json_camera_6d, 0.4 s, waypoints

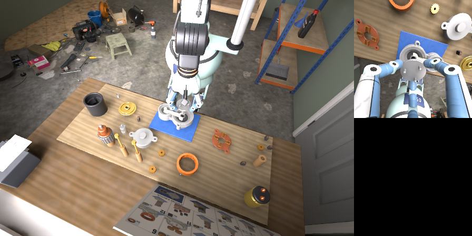R 26 -50 630, -3 58 82, -82 -49 31, 53, tips 0 -33 146, 30 17 146, -31 18 147. Base. Camera 1438, 4 -57 -82
{"arm": {"position": [0.026, -0.050, 0.630], "rotation": [-0.578, 0.656, -0.486, -0.815, -0.488, 0.311], "gripper": 0.053, "thumb": [0.000, -0.033, 0.146], "index": [0.030, 0.017, 0.146], "middle": [-0.031, 0.018, 0.147]}, "base": [0.000, 0.000, 0.000]}

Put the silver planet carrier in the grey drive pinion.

{"arm": {"position": [0.028, -0.048, 0.634], "rotation": [-0.584, 0.646, -0.491, -0.811, -0.493, 0.316], "gripper": 0.038, "thumb": [0.000, -0.026, 0.144], "index": [0.022, 0.014, 0.144], "middle": [-0.021, 0.014, 0.144]}, "base": [0.000, 0.000, 0.000]}
